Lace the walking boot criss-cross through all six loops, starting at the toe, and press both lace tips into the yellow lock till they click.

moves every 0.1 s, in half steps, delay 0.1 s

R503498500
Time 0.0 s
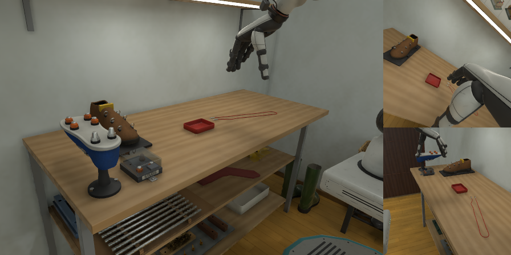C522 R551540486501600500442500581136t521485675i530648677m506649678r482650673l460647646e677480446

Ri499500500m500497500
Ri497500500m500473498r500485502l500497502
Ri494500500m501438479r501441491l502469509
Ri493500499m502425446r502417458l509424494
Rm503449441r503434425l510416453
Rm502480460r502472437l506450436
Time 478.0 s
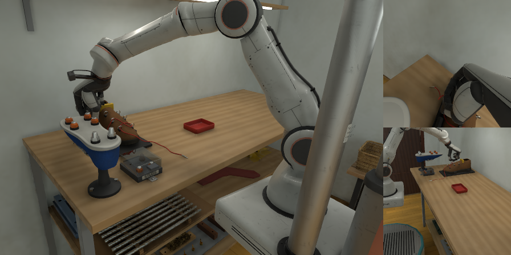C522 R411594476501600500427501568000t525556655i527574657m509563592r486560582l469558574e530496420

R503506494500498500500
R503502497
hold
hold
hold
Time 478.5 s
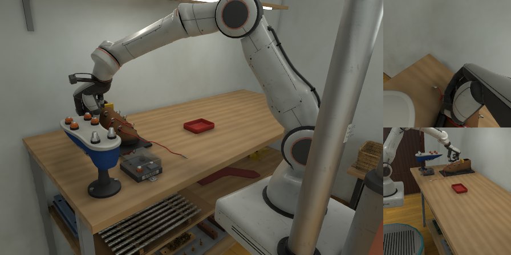C522 R411595475501600500426501567000t525556655i527574657m509563592r486560582l469558574e530496420

hold
hold
hold
hold
hold
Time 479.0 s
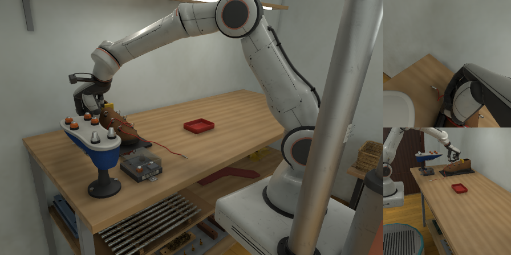C522 R411595475501600500426501567000t525556655i527574657m509563592r486560582l469558574e530496420

hold
hold
R503500497500496500500
R503502494499490501500
R506506492499482501500
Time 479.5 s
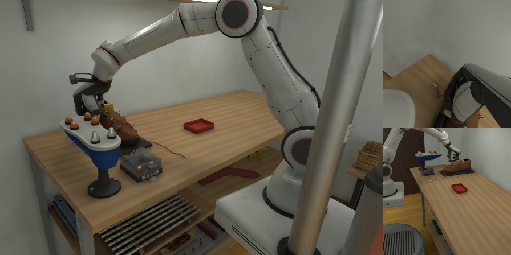C522 R411596475501600500424501565000t525556655i527574657m509563592r486560582l469558574e530496420

R509510489497476503500
R509514486497472503500
R506516486497472503500
R506516489496472501500
R506516489494476500500
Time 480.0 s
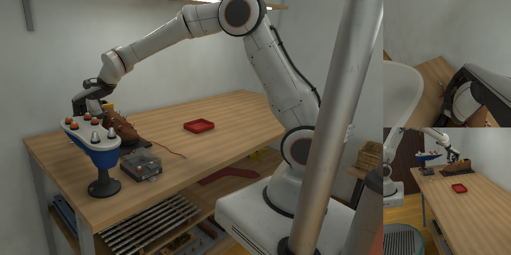C522 R412600471500600498410501543000t525556655i527574657m509563592r486560582l469558574e532496422

R506518489494478500500
R505518490496480498500
R506518492496482498500
R503516492496484498500
R505512493497488497500
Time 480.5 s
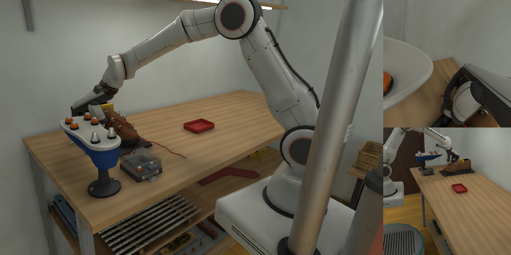C522 R413605469503600495404504526000t525556655i527574657m509563592r486560582l469558574e530498425

R504506496499492499500
Rt500502499i500499498m500500503r500499502l501499502
Rt500497499i499505499m500499507r500498506l500500504
Rt500494500i499509500m500499511r500495507l500499504
Rt500493500i499509500m500499509r500498509l501496505
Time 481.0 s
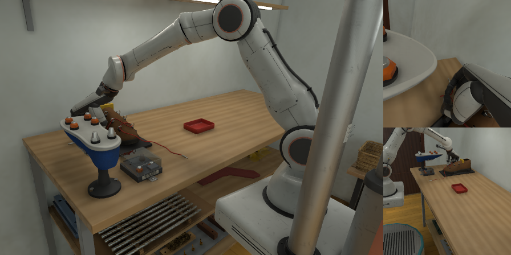C522 R414606468504600494403505523000t525553654i526579657m509562599r486557587l469558578e529498426

Ri499505500m500500506l501497505
hold
Rl500500502
R501496499l500501502
R503490500
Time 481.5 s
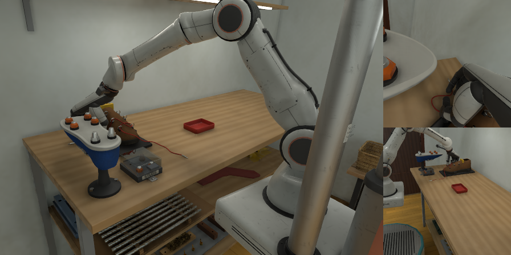C522 R414606468504600494403505523003t524549654i525584657m509562605r486557593l470555584e529498426

R504482502
R504470504
R504462504
R502456509501502501500
R499452514506504503500
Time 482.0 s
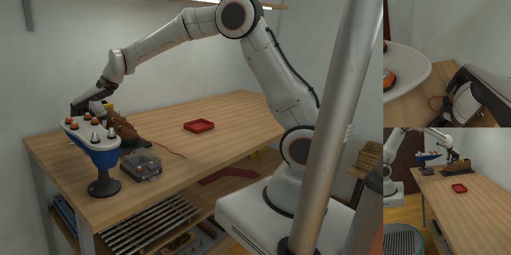C522 R414598470503600495403504523003t524549654i525584657m509562605r486557594l470555585e532496425

R496454517506506503500
R494456517506506503500
R494468514506504503500
R495478510506502503500
R500488506
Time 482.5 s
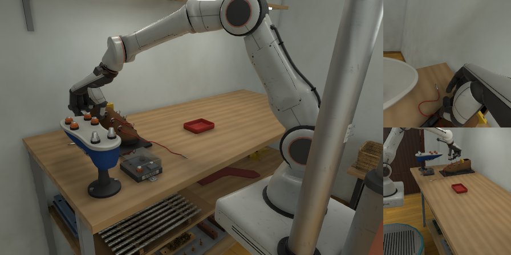C522 R412589474500600500404500528003t524549654i525584657m509562605r486557594l470555585e534495424

hold
hold
hold
hold
hold
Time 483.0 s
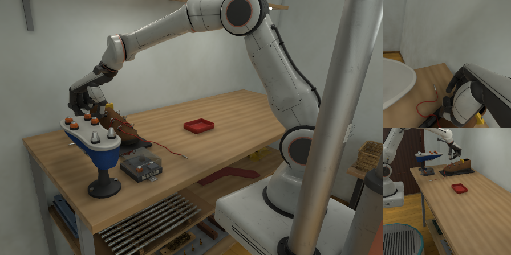C522 R412589474500600500404500528003t524549654i525584657m509562605r486557594l470555585e534495424

hold
hold
hold
hold
hold
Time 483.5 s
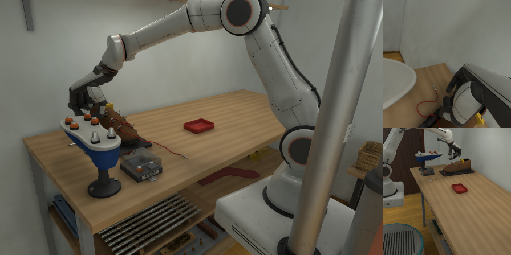C522 R412589474500600500404500528003t524549654i525584657m509562605r486557594l470555585e534495424

hold
hold
hold
hold
hold
hold
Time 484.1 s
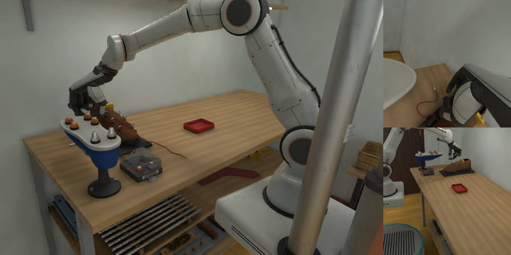C522 R412589474500600500404500528003t524549654i525584657m509562605r486557594l470555585e534495424

hold
hold
hold
hold
hold
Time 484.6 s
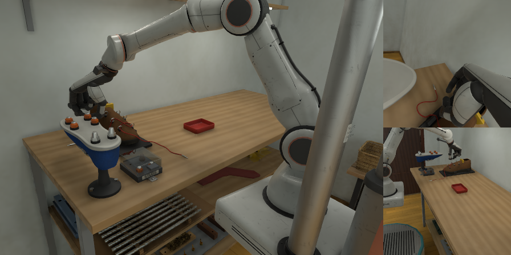C522 R412589474500600500404500528003t524549654i525584657m509562605r486557594l470555585e534495424

hold
hold
hold
hold
hold
hold
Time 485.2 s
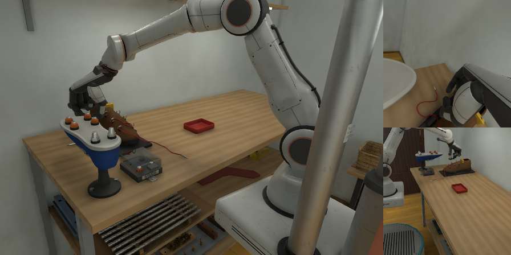C522 R412589474500600500404500528003t524549654i525584657m509562605r486557594l470555585e534495424

hold
hold
hold
hold
hold
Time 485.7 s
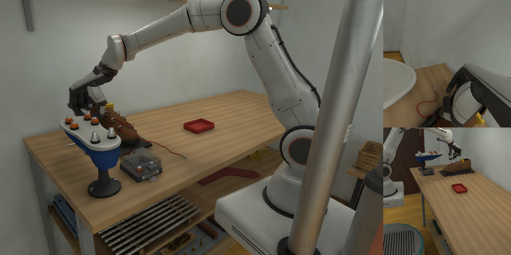C522 R412589474500600500404500528003t524549654i525584657m509562605r486557594l470555585e534495424

hold
hold
hold
hold
hold
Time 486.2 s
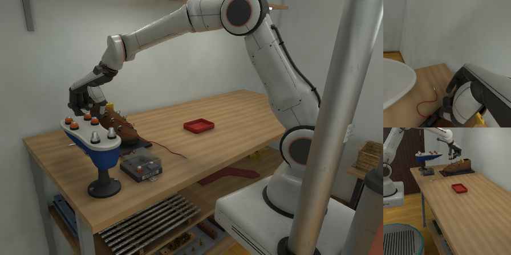C522 R412589474500600500404500528003t524549654i525584657m509562605r486557594l470555585e534495424

hold
hold
hold
hold
hold
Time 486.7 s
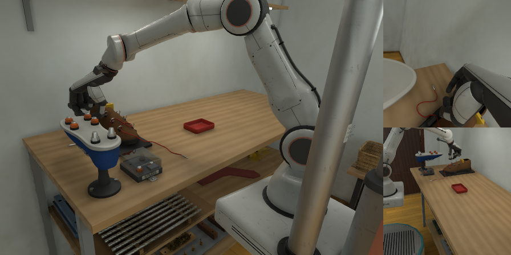C522 R412589474500600500404500528003t524549654i525584657m509562605r486557594l470555585e534495424

hold
hold
hold
hold
hold
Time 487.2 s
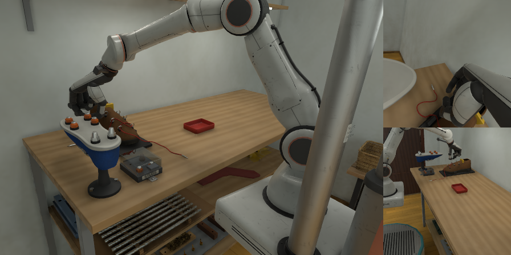C522 R412589474500600500404500528003t524549654i525584657m509562605r486557594l470555585e534495424

hold
hold
hold
hold
hold
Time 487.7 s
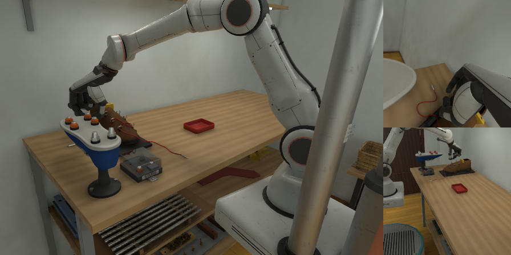C522 R412589474500600500404500528003t524549654i525584657m509562605r486557594l470555585e534495424

hold
hold
hold
hold
hold
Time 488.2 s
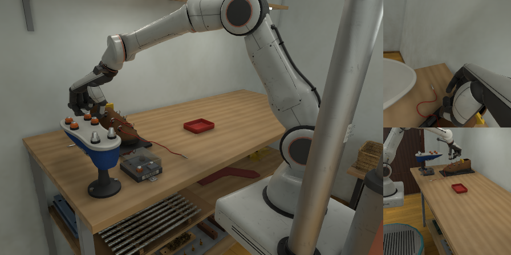C522 R412589474500600500404500528003t524549654i525584657m509562605r486557594l470555585e534495424

hold
hold
hold
hold
hold
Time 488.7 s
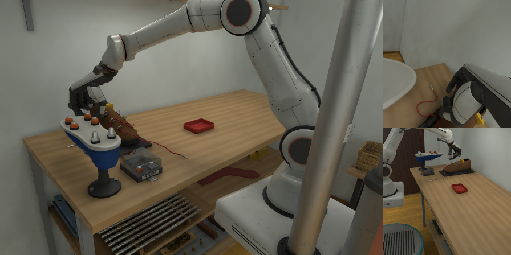C522 R412589474500600500404500528003t524549654i525584657m509562605r486557594l470555585e534495424

hold
hold
hold
hold
hold
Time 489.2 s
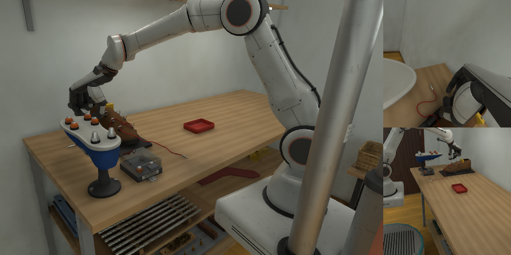C522 R412589474500600500404500528003t524549654i525584657m509562605r486557594l470555585e534495424

hold
hold
R510488499500498500500t500499500i500501500
R518476499500494500500
R533462500500488500500i500501500
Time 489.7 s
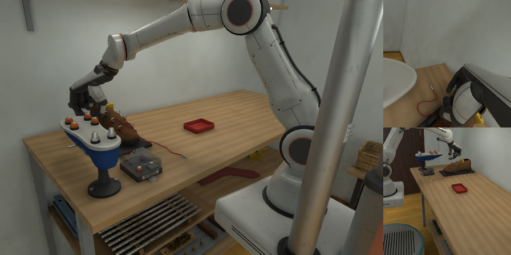C522 R413586474500600500403500526004t524548654i525585657m509562605r486557594l470555585e536494424

R548456499500480500500
R564458499500476500500
R579466498499472499500
R589484494499468499500
R599496493499466499500
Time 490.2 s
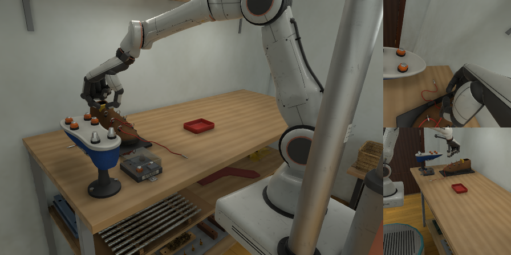C522 R431578474500600501400499502004t524548654i525585657m509562605r486557594l470555585e548487421

R605500494497464497500
R602502494497464497500
R601506492497466497500
R602512491499466496500
R600522488499466496500
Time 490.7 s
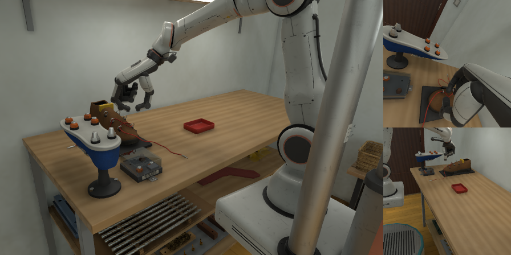C522 R458579472499600502405499470004t524548654i525585657m509562605r486557594l470555585e561483417

R596534486497468494500
R590542483497470494500
R587546483496472496500
R590550480497472497500
R589550482499472496500
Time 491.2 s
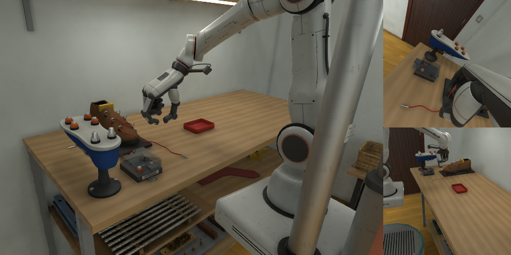C522 R482590467499600501417500445004t524548654i525585657m509562605r486557594l470555585e567482415

R580550481499474496500
R570550482499478496500
R555550483499486496500
R536544483499492496500
R522534488
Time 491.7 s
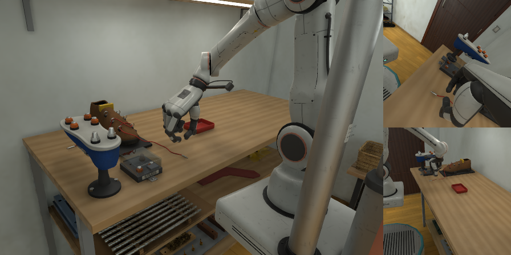C522 R499603462499600501427500432004t524548654i525585657m509562605r486557594l470555585e568482416

R512522492
R506508495
R503502497
hold
hold
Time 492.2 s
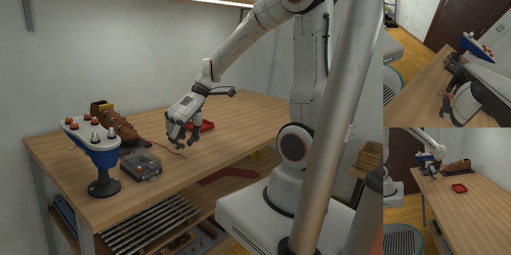C522 R500606461501600501427501431004t524548654i525585657m509562605r486557594l470555585e568482417

hold
hold
hold
hold
hold
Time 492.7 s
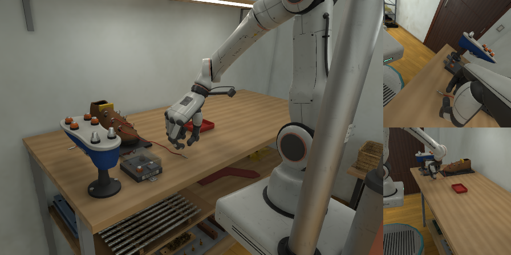C522 R500606461501600501427501431004t524548654i525585657m509562605r486557594l470555585e568482417

hold
hold
hold
R497504497
R493512495499498501500
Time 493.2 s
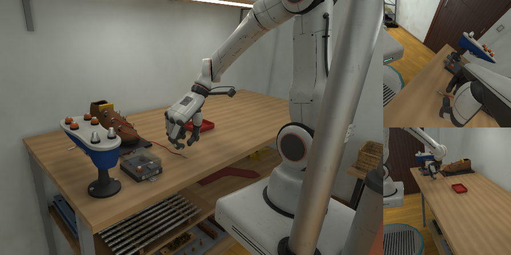C522 R500606461501600501427501431004t524548654i525585657m509562605r486557594l470555585e567482417

R489520491
R486526491500498500500
R489526491
R492522494
R497514497500500503500
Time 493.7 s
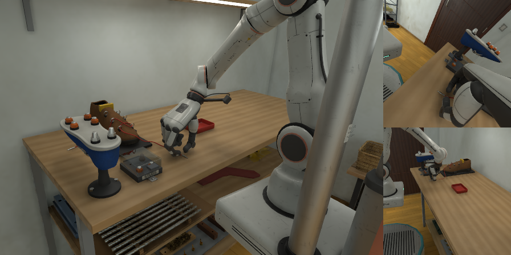C522 R497613459501600500429501430004t524548654i525585657m509562605r486557594l470555585e564483421

R500508500
hold
hold
hold
hold
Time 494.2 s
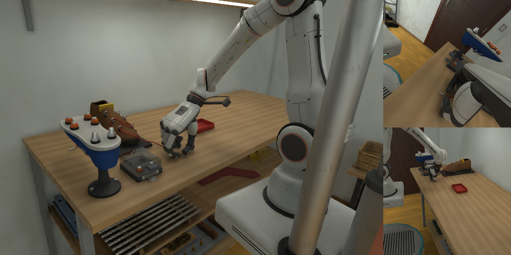C522 R496614459500600500429500430004t524548654i525585656m509562605r486557594l470555585e563483421

hold
Ri499501501
hold
hold
hold
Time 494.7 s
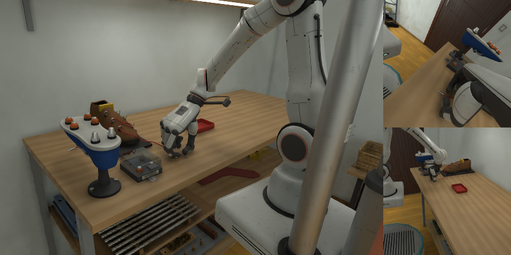C522 R496614459500600500429500430004t524548654i525585656m509562605r486557594l470555585e563483421

hold
hold
hold
hold
hold
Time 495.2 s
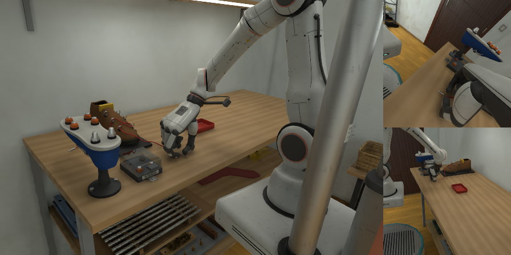C522 R496614459500600500429500430004t524548654i525585656m509562605r486557594l470555585e563483421

hold
hold
Ri499502501
hold
hold
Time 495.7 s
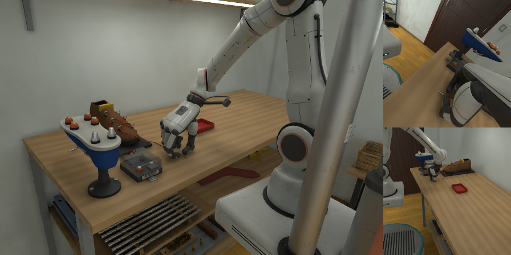C522 R496614459500600500429500430004t524548654i525585656m509562605r486557594l470555585e563483421

hold
hold
hold
Ri499501502
hold
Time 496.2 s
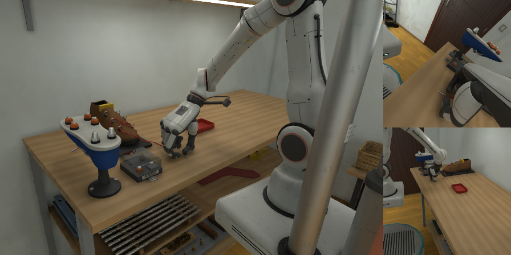C522 R496614459500600500429500430005t524548654i525585656m509562605r486557594l470555585e563483421

hold
hold
Ri499502501
hold
hold
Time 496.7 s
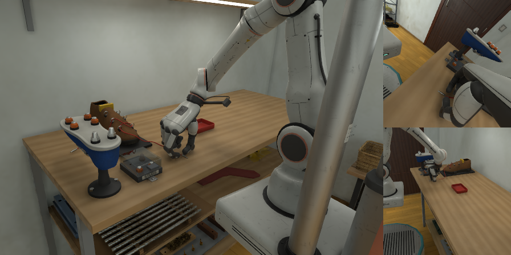C522 R496614459500600500429500430004t524548654i525585657m509562605r486557594l470555585e563483421

hold
hold
hold
hold
Ri499502501
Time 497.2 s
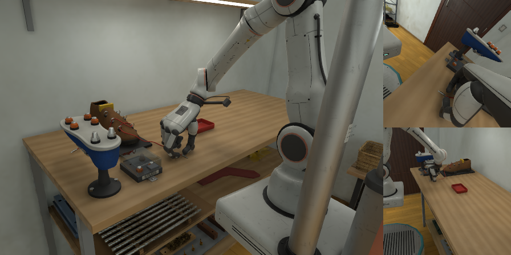C522 R496614459500600500429500430004t524548654i525585657m509562605r486557594l470555585e563483421

R503500500
R503498500t500503500i500498501
Rt500505500i501495500
R501498499i501494499
Rt500503500i501494499
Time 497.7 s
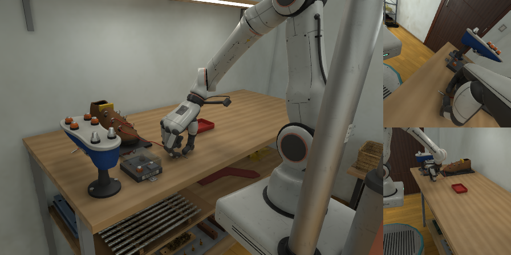C522 R497614459500600500429500430000t524552654i526581657m509562605r486557594l470555585e564483421

Rt500503500i500495500
Ri500495500
Rt500503500i500495500
Rt500504500
Rt500504500i500498500
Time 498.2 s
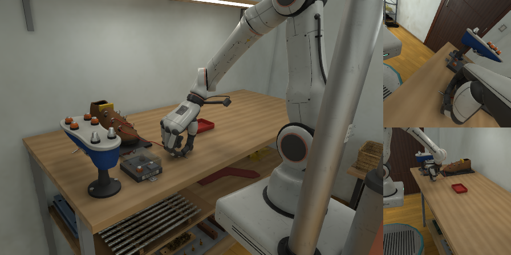C522 R497614459500600500429500430000t524556655i526575657m509562605r486557594l470555585e564483421

Rt500500499
R501496501t501501498i501497498m499500498r500501498l501500498
R503484500m500500496r500500496l501500496
R501472499t500502499m500500495r500500496
R501466499i500497499m500500496r500500496l500501497
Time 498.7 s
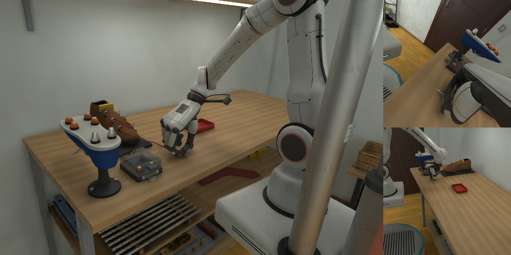C522 R497611459500600500429500430000t525556654i527574657m509562601r486557590l470556581e565483419

R501466499m500500497r499501497l500501498
R501478501m500500498l500501498
Rm500500498r500501498
hold
R501500499r500501499
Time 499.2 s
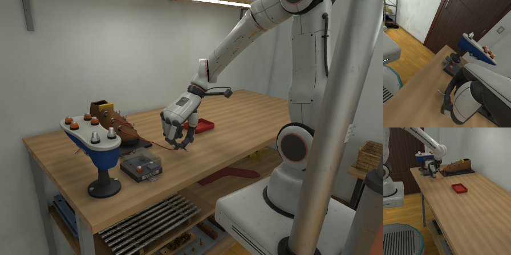C522 R497606459500600500429500430000t524556654i527574657m509562597r486558586l469557578e567482417

hold
hold
R501500499m500500499l501500499
hold
Rr500500499
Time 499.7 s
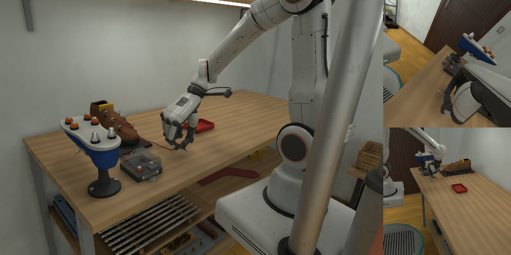C522 R497606459500600500429500430000t524556654i527574657m509562596r486558586l470557578e567482417

R500500500
Rt500503499m500500499r500501499
Rl500501499
hold
Ri501497498m500501499r499500499
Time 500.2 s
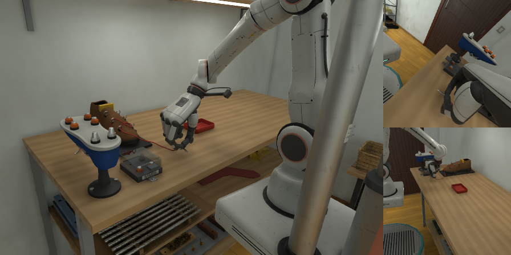C522 R497606459500600500429500430000t524556654i527574657m509562595r486559585l469558577e566482417

hold
Rm500500499l501500499
Rr500501499
Rm500500499
Rr500501499l500500499
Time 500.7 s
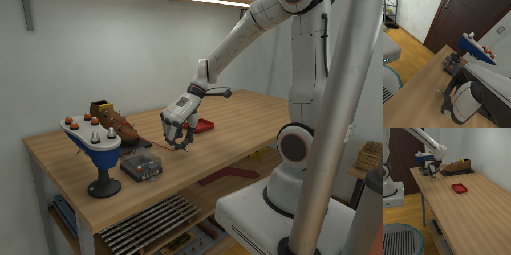C522 R497606459500600500429500430000t524556654i527574657m510563594r486559584l470558576e566482417

Rm500500499
Ri500496498r500500499
Rm500500499r500500499
Rt501504499
Rm500501499l501501499
